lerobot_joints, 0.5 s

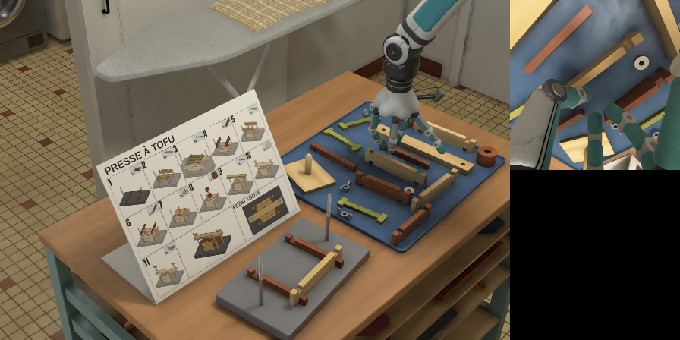R joints 7 45 102 0 33 -86, 586 -62 102, 0 0 -100, 20 98 0, 23, tips 0 -19 146, 113 -37 129, 12 16 146, -11 15 146, -113 -37 129. Torso joints 888. Base. Camera 15 1333 1086, 46 -67 -59, -82 -57 -1
{"j1.pos": 6.8, "j2.pos": 45.5, "j3.pos": 102.1, "j4.pos": 0.3, "j5.pos": 32.6, "j6.pos": -85.5, "grip.pos": 15, "thumb_x.pos": 0.0, "thumb_y.pos": -19.4, "thumb_z.pos": 146.2, "index_x.pos": 112.9, "index_y.pos": -36.6, "index_z.pos": 128.9, "middle_x.pos": 11.6, "middle_y.pos": 16.3, "middle_z.pos": 146.5, "ring_x.pos": -11.2, "ring_y.pos": 15.4, "ring_z.pos": 146.3, "little_x.pos": -112.7, "little_y.pos": -36.8, "little_z.pos": 129.0, "t1.pos": 887.8, "forward.pos": 0.0, "left.pos": 0.0, "turn_left.pos": 0.0}

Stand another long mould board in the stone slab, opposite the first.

{"j1.pos": 8.4, "j2.pos": 51.3, "j3.pos": 99.4, "j4.pos": -0.5, "j5.pos": 29.1, "j6.pos": -89.5, "grip.pos": 15, "thumb_x.pos": 0.0, "thumb_y.pos": -18.9, "thumb_z.pos": 146.2, "index_x.pos": 112.6, "index_y.pos": -36.7, "index_z.pos": 129.0, "middle_x.pos": 11.7, "middle_y.pos": 16.3, "middle_z.pos": 146.4, "ring_x.pos": -11.5, "ring_y.pos": 15.6, "ring_z.pos": 146.4, "little_x.pos": -112.3, "little_y.pos": -36.6, "little_z.pos": 129.3, "t1.pos": 887.8, "forward.pos": 0.0, "left.pos": 0.0, "turn_left.pos": 0.0}
